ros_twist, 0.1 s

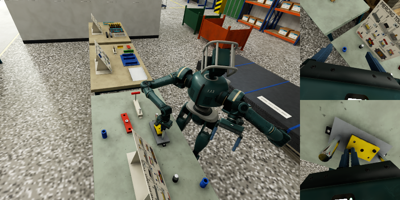R 414 -88 71, 0 0 -100, 14 -99 0, 8. L 442 303 343, 66 12 -75, 18 -98 0, 104. Base. Camera 1081 326 1024, -58 -49 -65, -69 73 6

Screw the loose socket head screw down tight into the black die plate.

right_twist: {linear: {x: 0.000, y: 0.000, z: 0.000}, angular: {x: 0.00, y: 0.00, z: 0.00}}
right_gripper: {position: 0.000}
left_twist: {linear: {x: 0.000, y: 0.000, z: 0.000}, angular: {x: 0.00, y: 0.00, z: 0.00}}
left_gripper: {position: 0.104}
cmd_vel: {linear: {x: 0.000, y: 0.000}, angular: {z: 0.00}}
